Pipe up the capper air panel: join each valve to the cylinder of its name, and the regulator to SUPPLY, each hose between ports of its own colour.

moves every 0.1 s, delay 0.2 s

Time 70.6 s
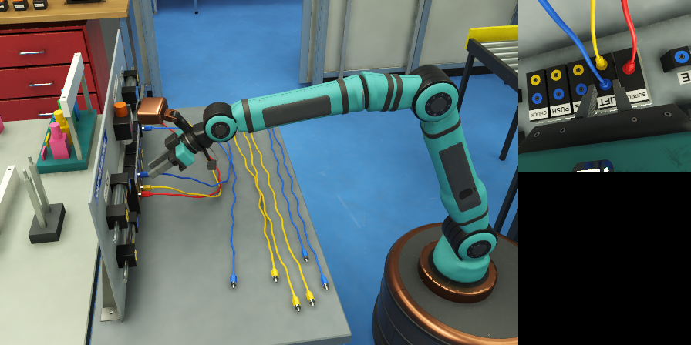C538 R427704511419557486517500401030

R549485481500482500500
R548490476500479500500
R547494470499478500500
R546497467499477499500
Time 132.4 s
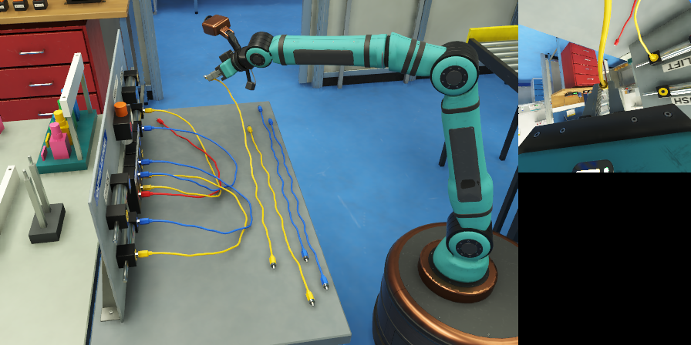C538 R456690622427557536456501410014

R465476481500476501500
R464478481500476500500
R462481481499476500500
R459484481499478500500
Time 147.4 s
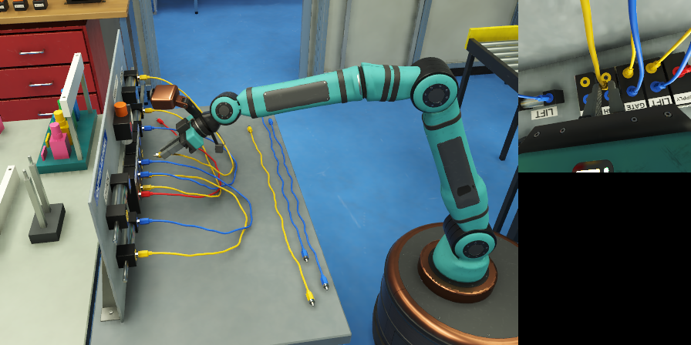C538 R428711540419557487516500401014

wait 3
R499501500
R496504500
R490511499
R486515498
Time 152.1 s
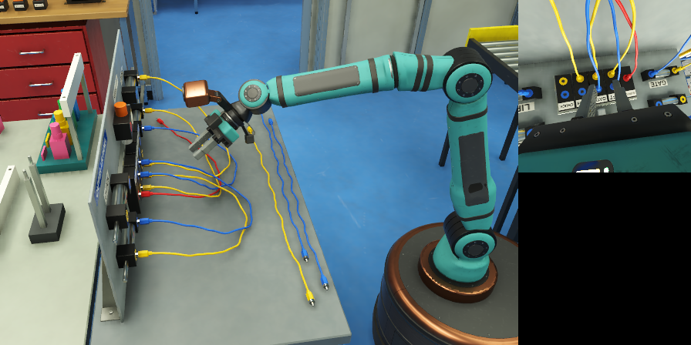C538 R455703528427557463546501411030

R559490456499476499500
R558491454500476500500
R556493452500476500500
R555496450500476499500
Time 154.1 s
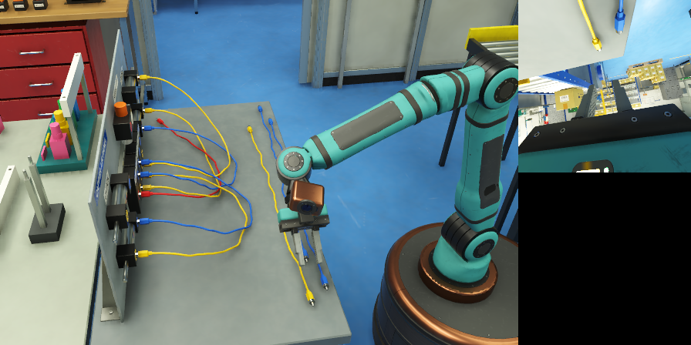C538 R528717438515557420598500518030

hold
hold
hold
hold
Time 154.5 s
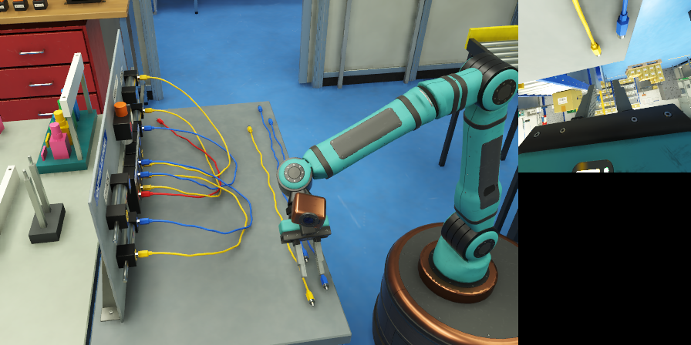C538 R529721435515557420598500518030

hold
R500502501500499500497
R500506501
R500517500
R500526500
R500532500
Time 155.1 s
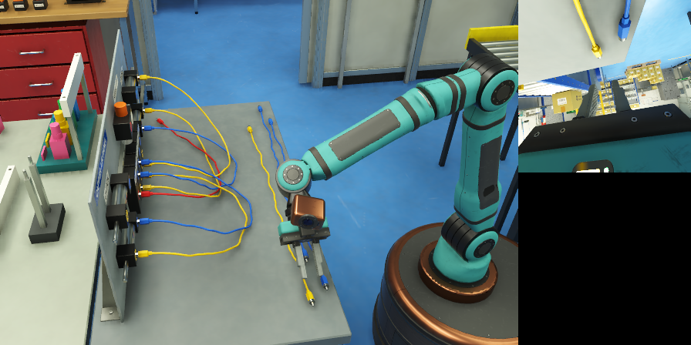C538 R529723435516557420598500519027

R501532500
R502526501
R501520501500499501500
R501512501
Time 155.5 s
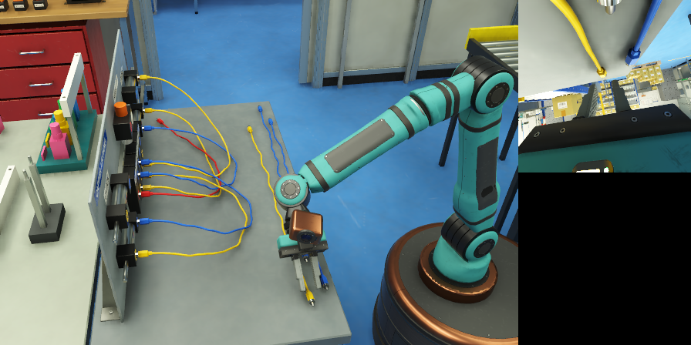C538 R528734435516557420598500519027

hold
R501500500500500500500
R501499501
R501499501500500500473
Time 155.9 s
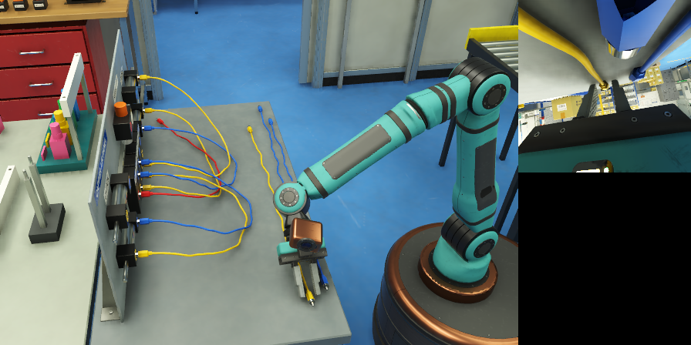C538 R528739435516557420598500520027

hold
hold
hold
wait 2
R501497501
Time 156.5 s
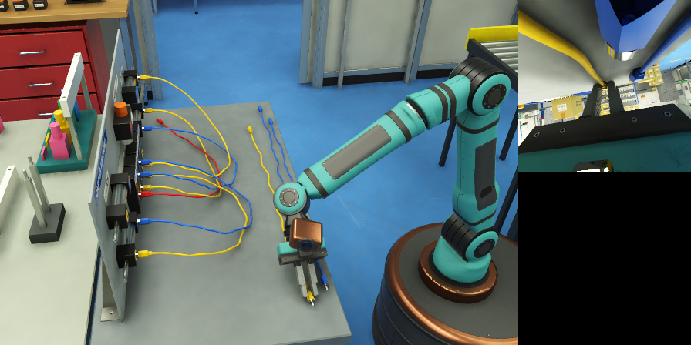C538 R528739435516557420598500520014

R501496501
R501490501500501500500
R500483500500502500500
R499472501500506500500
R497464501500510500500
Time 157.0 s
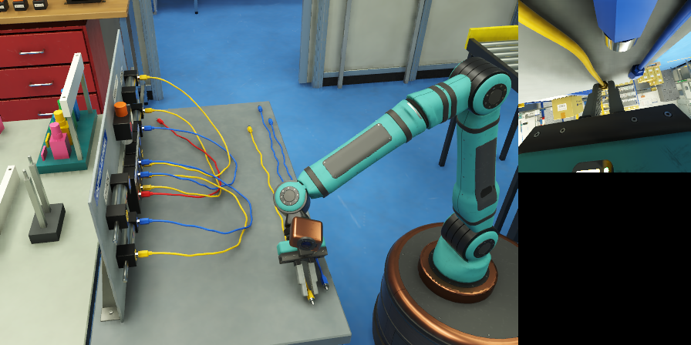C538 R528737435516557420598500520014

R493458503499515500500
R488456504499518501500
R482458505500521501500
R477459506500522501500
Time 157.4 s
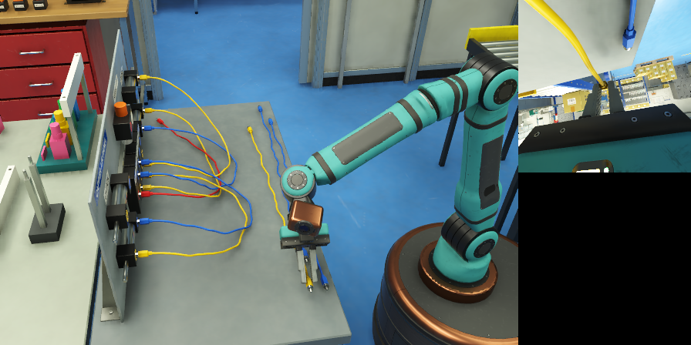C538 R527725435506557418600499507014

R473461506500523501500
R471463507500523501500
R469465507500523501500
R468467508500522501500
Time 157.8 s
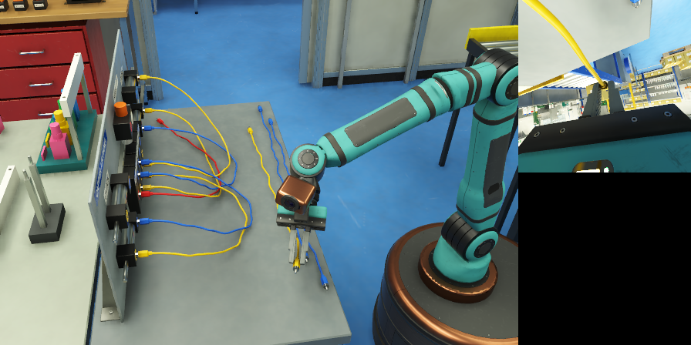C538 R518711437484558420598500480014

R466469508500522501500
R465470508500523500500
R463471508500523501500
R463472508500523501500
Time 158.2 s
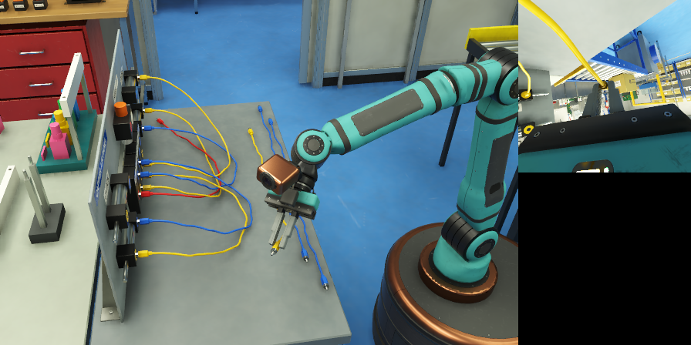C538 R506700440463558427589500455014

R462473508500523501500
R462474507500523501500
R461475507500523501500
R460476507500523501500
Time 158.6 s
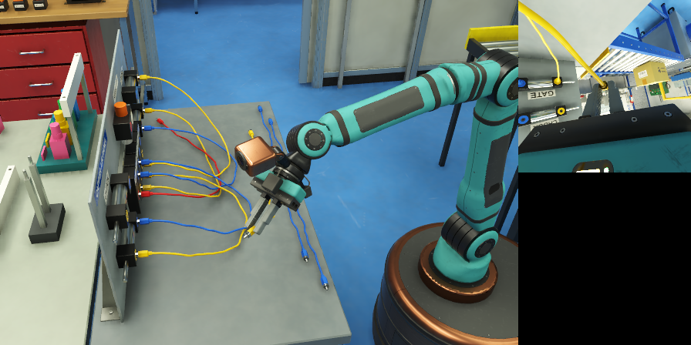C538 R493691442444558440573499432014

R459477507500523501500
R458479507500523501500
R457480506501522501500
R457482506501522501500
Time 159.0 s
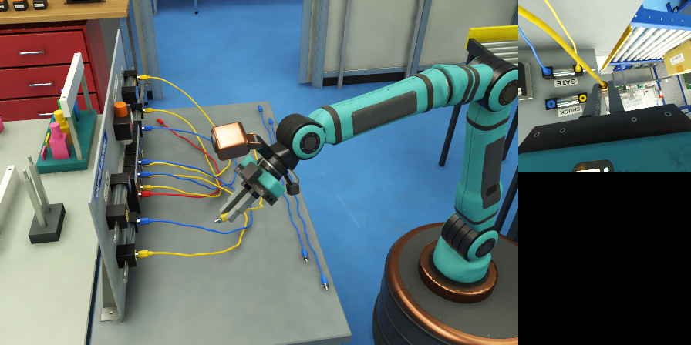C538 R478683444430558457552499414014

R455483505501521501500
R453486504500520501500
R451490503500515500500
R452494502500510501500
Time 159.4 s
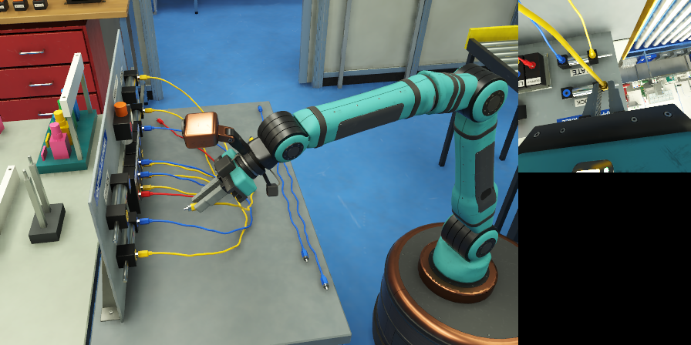C538 R463677446422558477528500404014

R460497501500505501500
R471499501
R484499501
hold
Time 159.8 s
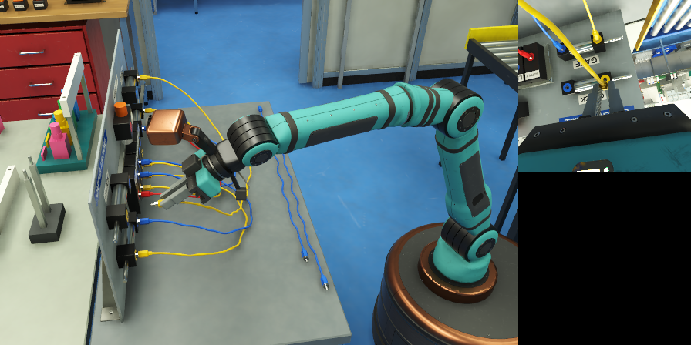C538 R446675446419557486516500401014

R499498501
hold
hold
hold
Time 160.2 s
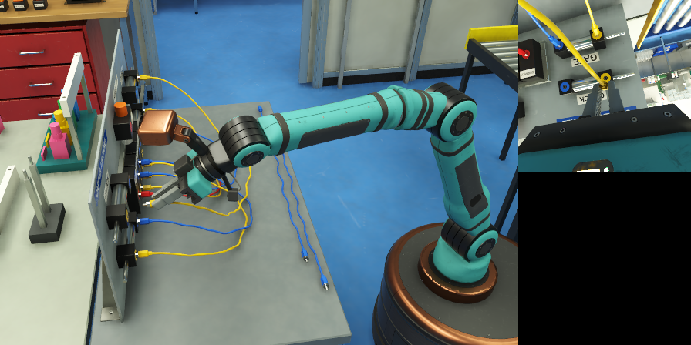C538 R443675446419557486516500401014

hold
hold
hold
R500500500
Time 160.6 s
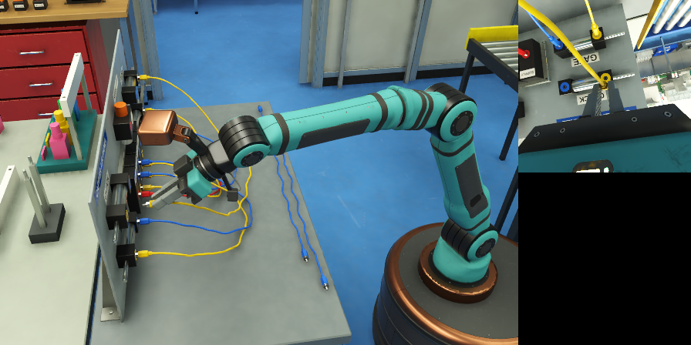C538 R443675446419557486516500401014

R497503500
R491510499
R485515499
R482515498
R482511498500501500500
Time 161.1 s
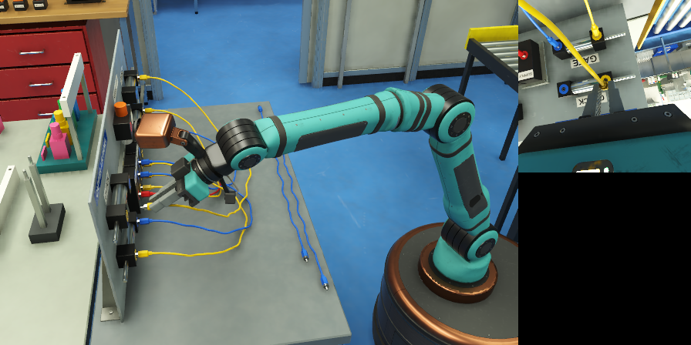C538 R441678445419557487516500401014

R486504498
R489500499
R490499499500500501500
R490498499
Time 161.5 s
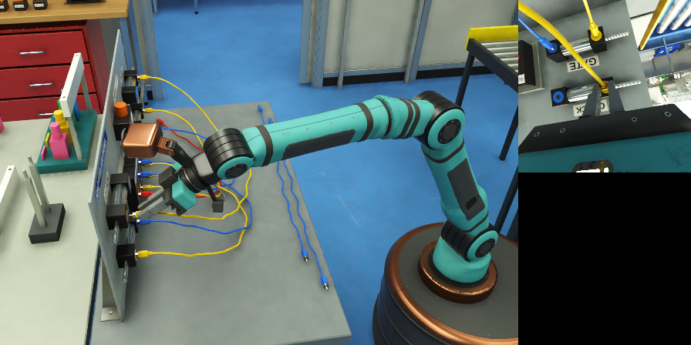C538 R435682444419557487515500401014

R489498499500500502500
R487499498500499503500
R487499498499499504500
R489499498
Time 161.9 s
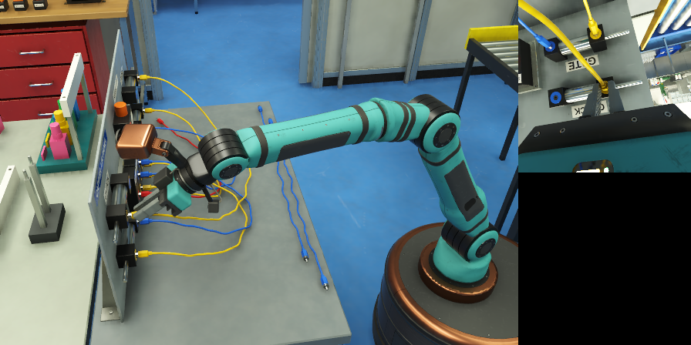C538 R433682444420558488515500401014

hold
hold
R489500499
hold
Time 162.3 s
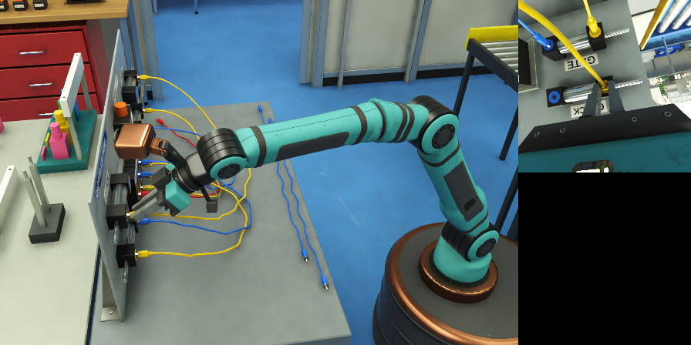C538 R432682444419558487516500401014

hold
R496499500500500502500
R502499501500500501500
R504499501
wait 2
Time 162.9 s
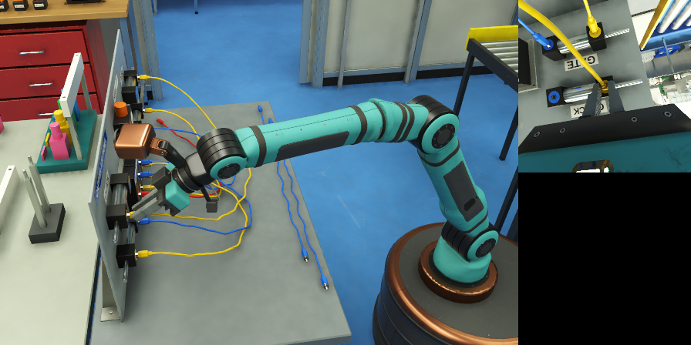C538 R432682444420558487516500401014

hold
R503498501500500500516
hold
hold
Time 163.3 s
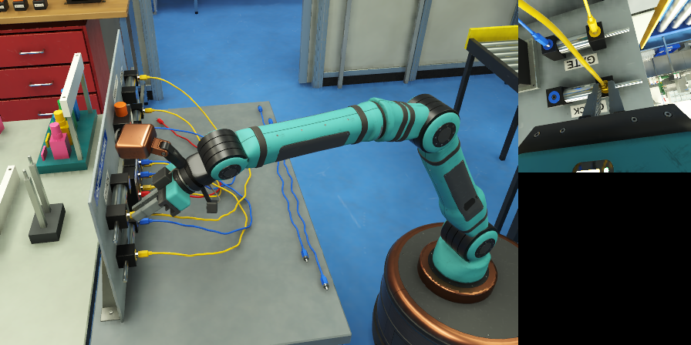C538 R432682444419557487516500401014

hold
R501499501
hold
hold
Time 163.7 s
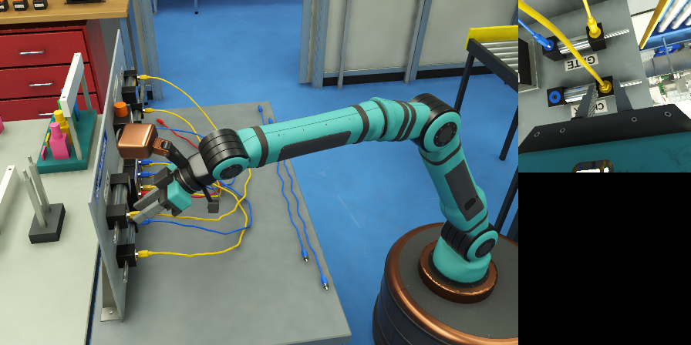C538 R433682444419557487516500401030

R501498501
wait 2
R502498501
R504497501
R509494502
R516490504
R526485510500502500500
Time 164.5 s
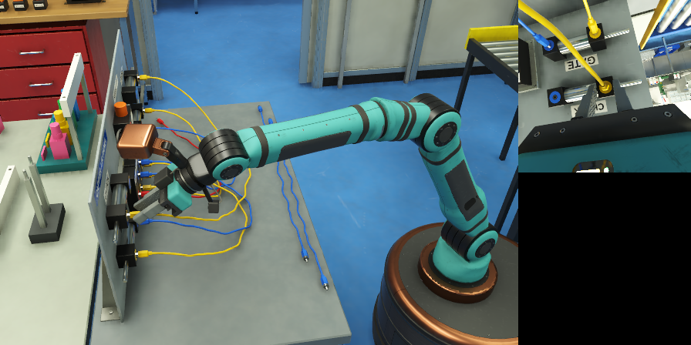C538 R433682444419557487516500401030

R535482517500504500500
R540483528500509500500
R541486539500514500500
R538493549500518500500
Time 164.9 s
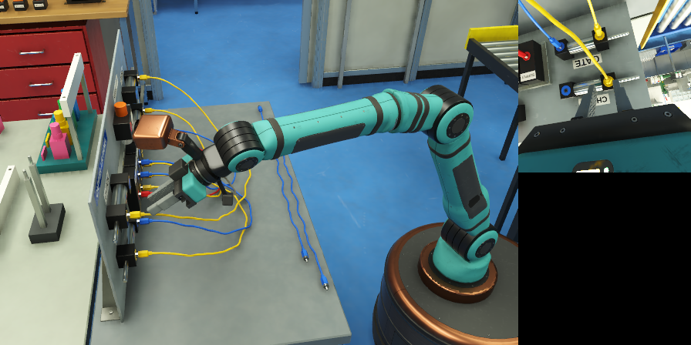C538 R442677448419557489513500401030

R535499556500521499500
R531504561500523499500
R528507562500524499500
R525509563501524500500
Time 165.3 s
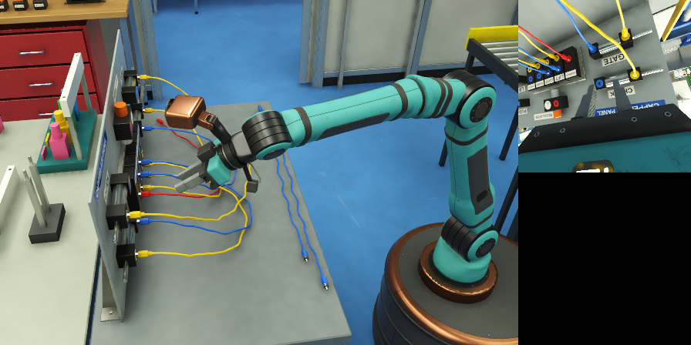C538 R455676465418557507491500400030

R524511563501524500500
R523513564501524500500
R522513565500524500500
R521514565500524499500
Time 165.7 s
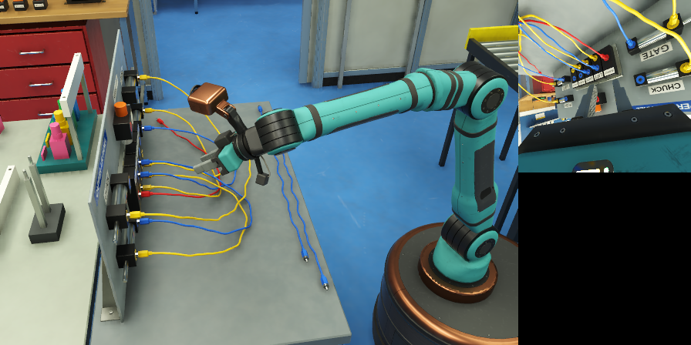C538 R464679486423557530464500407030

R520515564500524499500
R519516565501525499500
R519517564501524500500
R518518565501524500500
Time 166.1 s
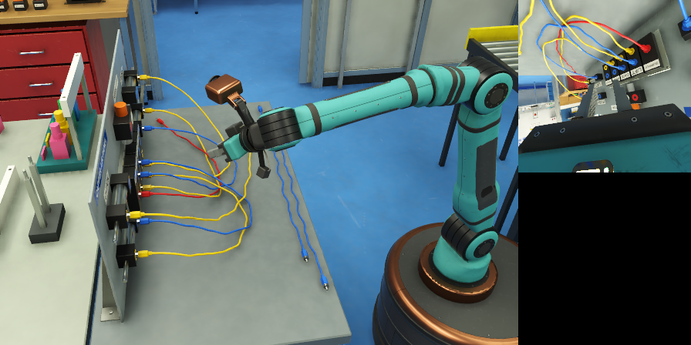C538 R471685509435558550439499421030

R518518564500524499500
R517519565500525499500
R517520564500525499500
R517521564501524499500
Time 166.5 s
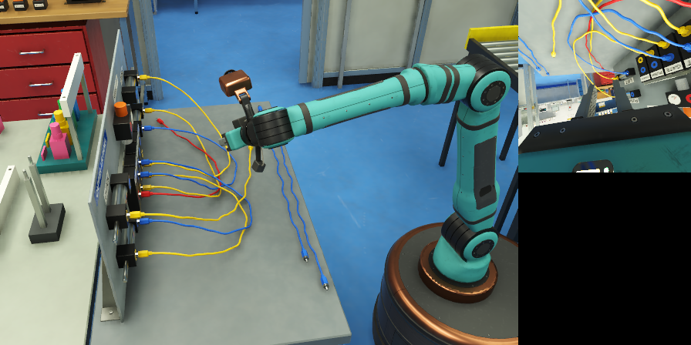C538 R477691531452557566419499441030

R517522564501524499500
R516522564500524500500
R516523563500524500500
R515525563500523500500
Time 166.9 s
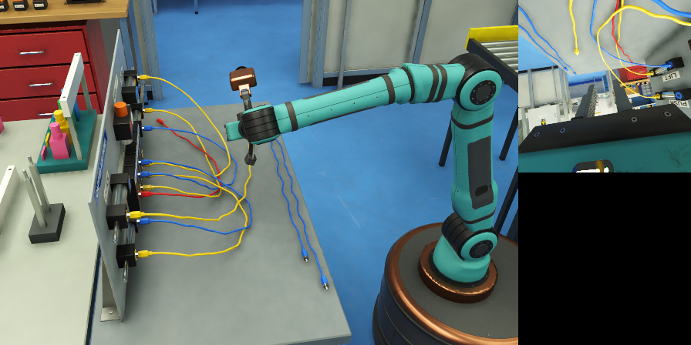C538 R483699553473557577406500467030

R515528561500522499500
R514532558500518499500
R513534553500514499500
R511532542
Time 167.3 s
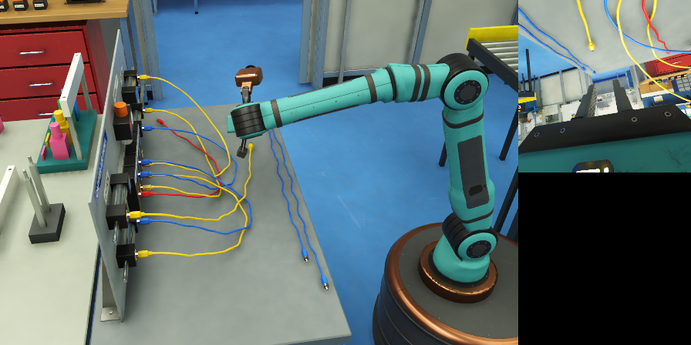C538 R488708575495558582400500494030

R508526529500504500500
R505517516
R503508508
R501503502
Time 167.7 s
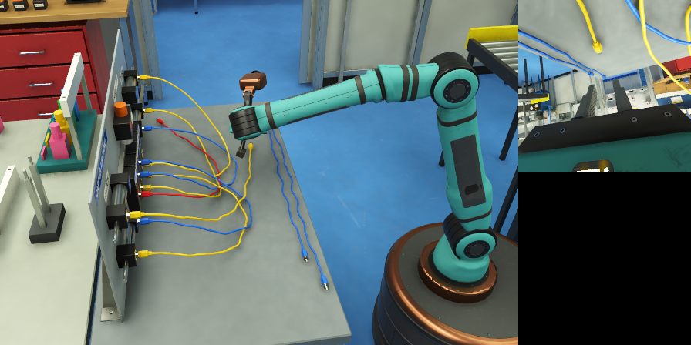C538 R491719589503558582400500504030

hold
hold
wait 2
R501502501
R501506501501500500497
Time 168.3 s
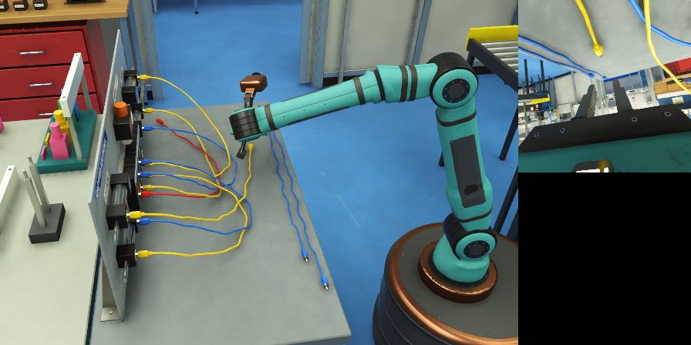C538 R492721590503558582400500504030

R501517502
R501527502
R501533502500499500500
R501533502
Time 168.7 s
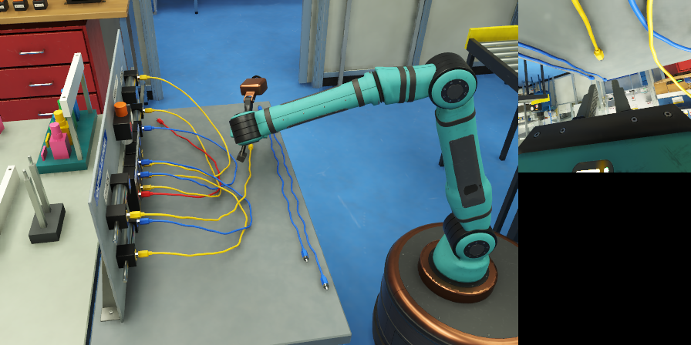C538 R492725590503557582400500504027

R501526501
R501520500
R501511500
R501505500
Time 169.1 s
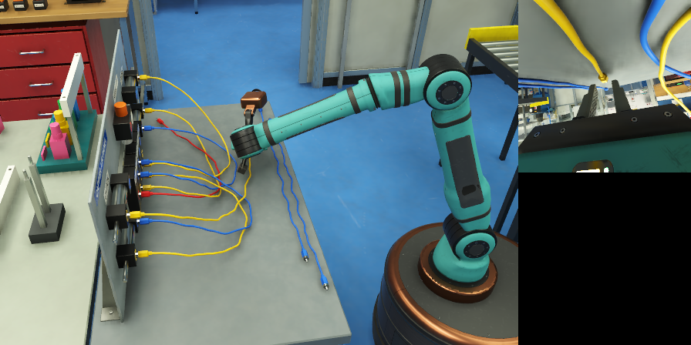C538 R492736591503557582400500503027

R501501500
hold
R501499500500500500473
hold
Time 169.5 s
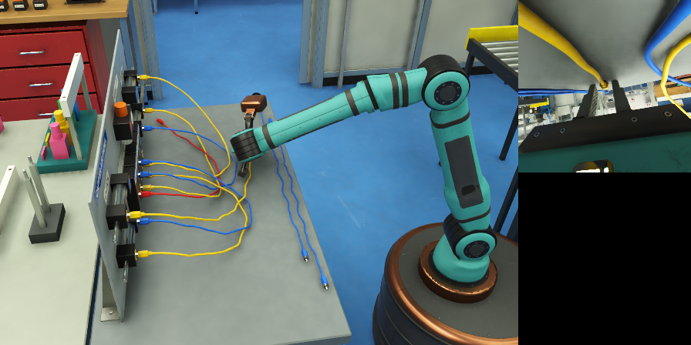C538 R492739591502557582400500503027

hold
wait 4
R501497500
R501491500
R500483500500498500500
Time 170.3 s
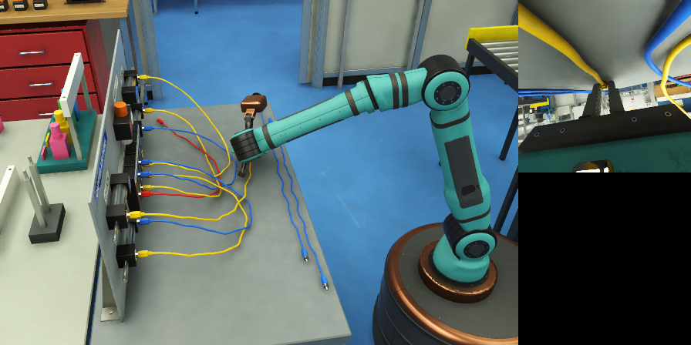C538 R492739591503557582400500503014

R500474499500494500500
R499467498500489500500
R496464496500484501500
R492465493500480501500
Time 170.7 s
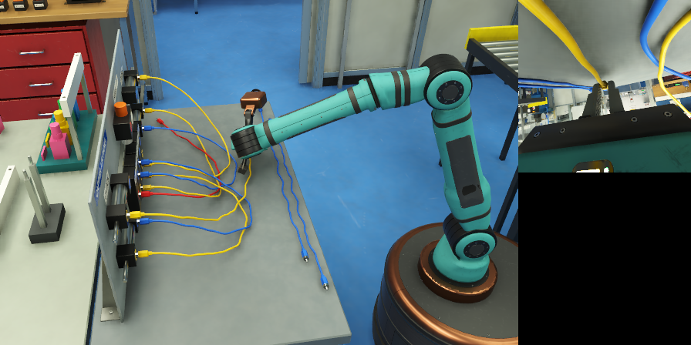C538 R491734591501557582400501500014

R488468490500477501500
R484471487500476500500
R481475485500476500500
R478478483500476500500
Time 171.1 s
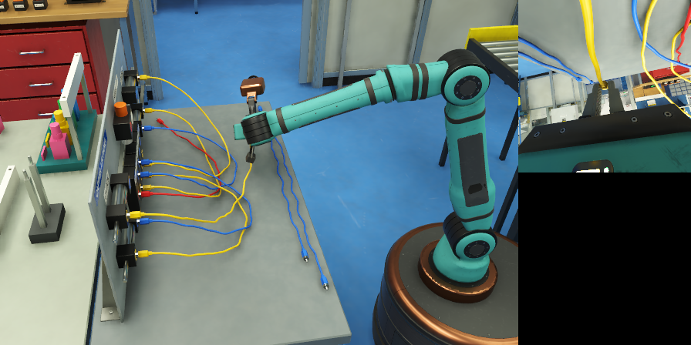C538 R489722589483557580402500479014

R476482482500476501500
R475484482499476501500
R474486481499476501500
R473488481499476501500
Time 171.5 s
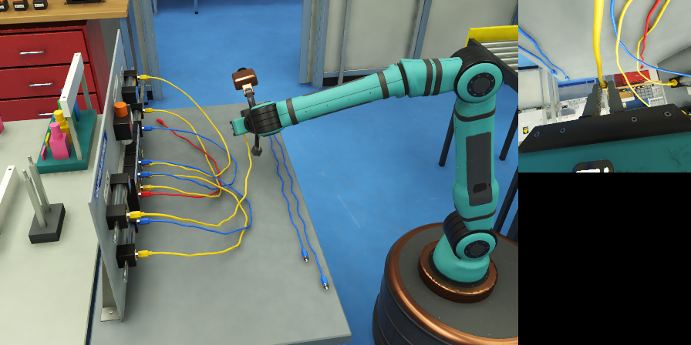C538 R481714583461557572413501451014

R472490480500476501500
R472491480500476501500
R471492481500476501500
R471493481499476501500
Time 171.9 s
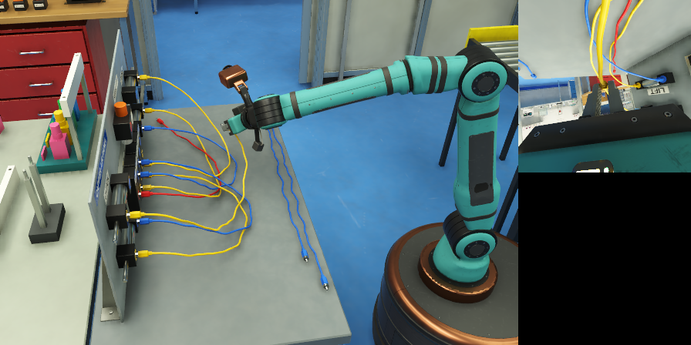C538 R471710576442557557430501428014

R471495482499476500500
R471496482499476500500
R470497482500476500500
R469497482500476501500
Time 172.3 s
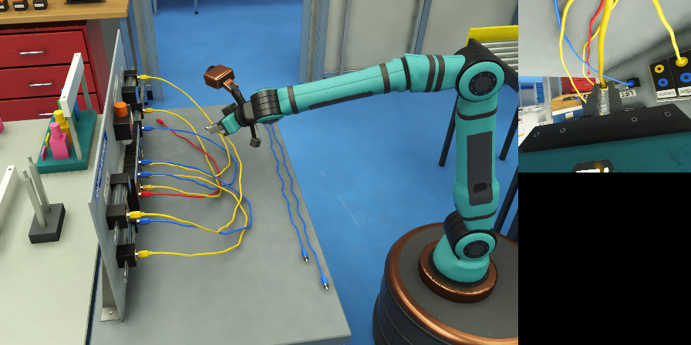C538 R461708569428557538454500411014

R470498484499477501500
R470499485499478501500
R469500485499478501500
R466501484499478501500
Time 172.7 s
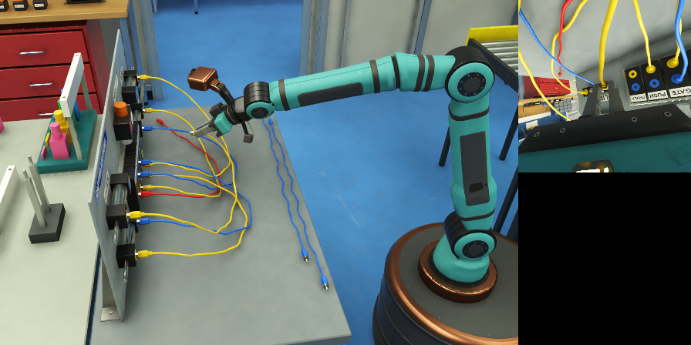C538 R450707563420558516481501402014

R462503485499481501500
R460506484499484500500
R464506487500490500500
R472505490
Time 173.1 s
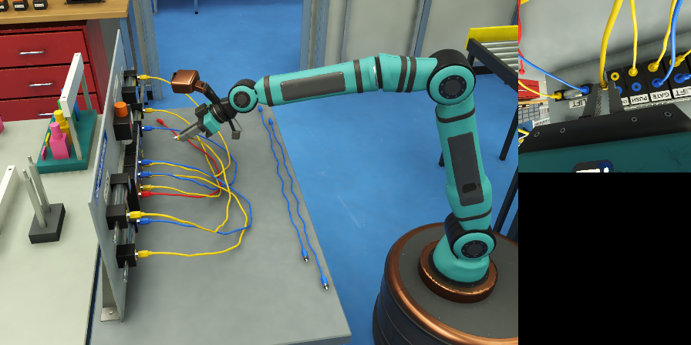C538 R438708557418557495506500400014

R483502494500498501500
R492501497
hold
hold
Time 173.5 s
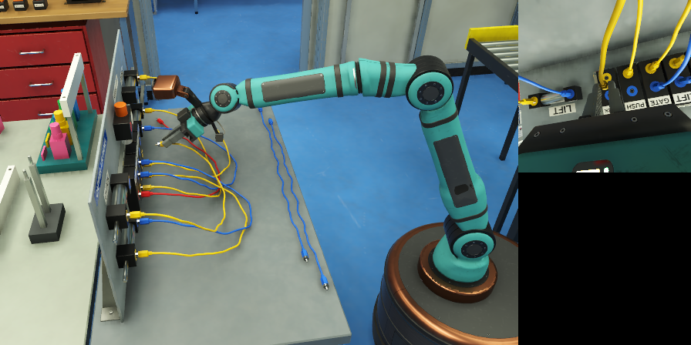C538 R427711553419558488515500401014

hold
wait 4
R499500499
R496504499
R489510498
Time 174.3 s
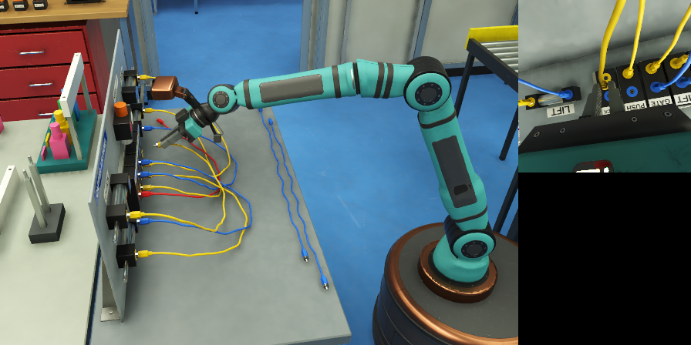C538 R426711553419557487516500401014

R484516497
R482515497
R484510497
R487504498
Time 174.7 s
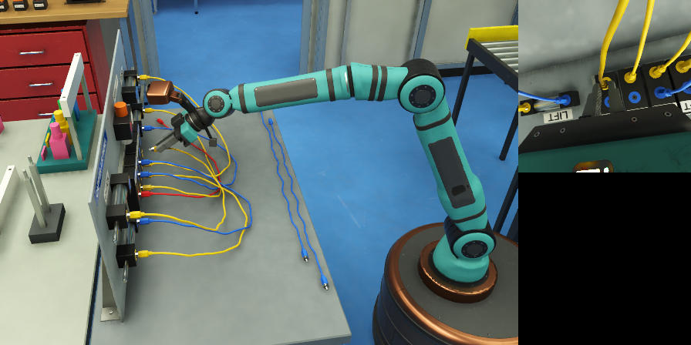C538 R422715553419557487516500401014

R489501498
R490499498499500501500
R489499498
R486500498500500502500
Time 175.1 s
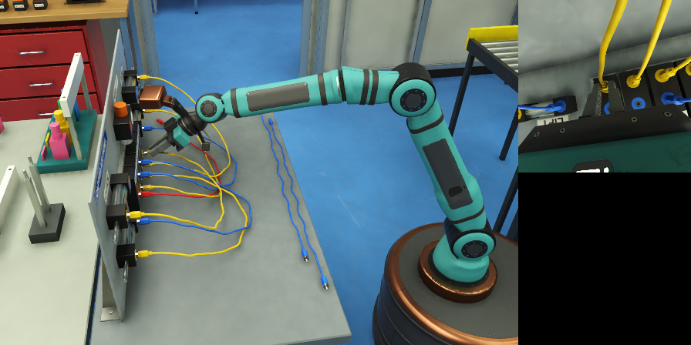C538 R417717552419557487516500401014

R485500498500500503500
R484500497
R484500497
R488500498
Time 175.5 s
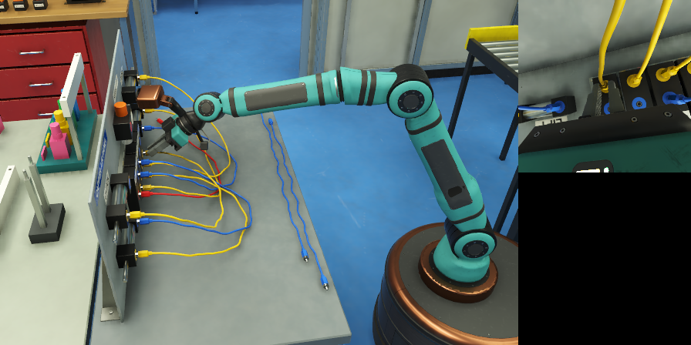C538 R416717552420558487516500401014

hold
hold
R496499499500500503500
R502499500500500502500
R504499501
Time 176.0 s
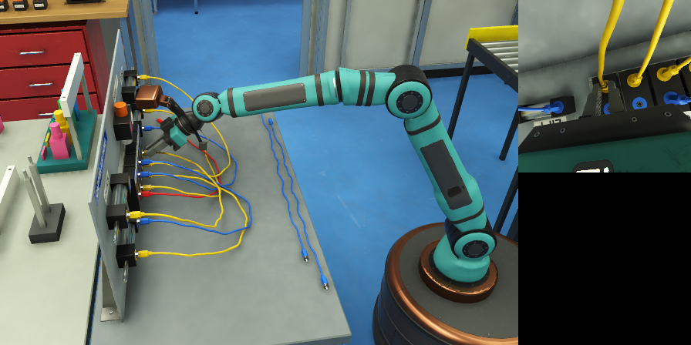C538 R415717551420558487516500401014

R504499500500500501500
R503498500
hold
hold
